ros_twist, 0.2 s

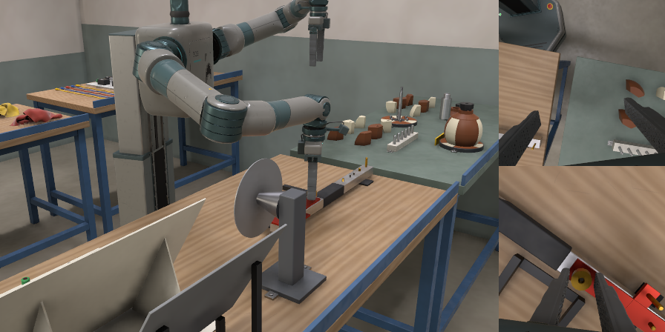R 562 -212 64, 0 -1 -100, 16 -99 1, 38. L 447 377 370, 0 0 -100, 0 100 0, 128. Base. Camera 830 -1605 648, -30 89 -33, 95 31 -1

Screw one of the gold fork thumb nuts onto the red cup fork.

right_twist: {linear: {x: -0.002, y: 0.001, z: 0.000}, angular: {x: 0.00, y: 0.01, z: 1.99}}
right_gripper: {position: 0.038}
left_twist: {linear: {x: 0.000, y: 0.000, z: 0.000}, angular: {x: 0.00, y: 0.00, z: 0.00}}
left_gripper: {position: 0.128}
cmd_vel: {linear: {x: 0.000, y: 0.000}, angular: {z: 0.00}}
